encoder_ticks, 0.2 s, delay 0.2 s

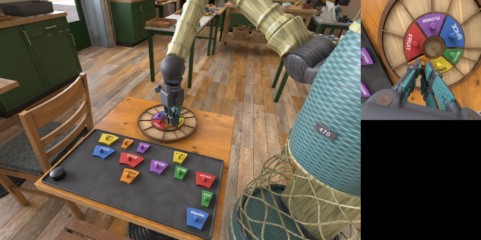R joints 151 56 10 130 -80 -54 -59, 532 -377 809, 0 0 -100, -95 -30 0, 12. Torso joints 528. Base. Camera 742 229 1299, -30 -74 -61, -93 36 3
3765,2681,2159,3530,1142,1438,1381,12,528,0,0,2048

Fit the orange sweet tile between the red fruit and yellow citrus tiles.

3757,2679,2158,3531,1135,1446,1388,0,528,0,0,2048
